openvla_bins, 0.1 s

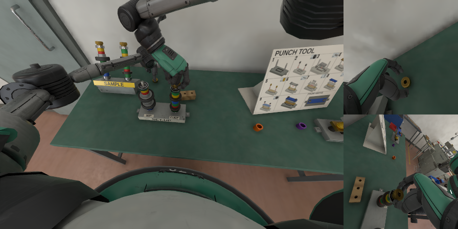R 15 -117 427, 1 53 85, 91 34 -23, 28, tips 17 24 124, 24 68 126, 6 66 125, -10 43 56, -22 42 51. L -104 -237 712, 1 52 85, 8 85 -52, 50, tips 15 -14 124, 24 -79 125, 6 -79 125, -10 -40 66, -21 -39 59. Base. Head 8 55. Camera 526, -1 -52 -85

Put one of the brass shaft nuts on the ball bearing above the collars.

128 128 128 128 129 130 36 128 128 128 128 128 128 128 128 128 128 128 128 128 128 128 128 128 128 128 128 128 134 128 128 128 128 128 128 128 128 128 128 128 128 128 128 128 128 128 128 128 128
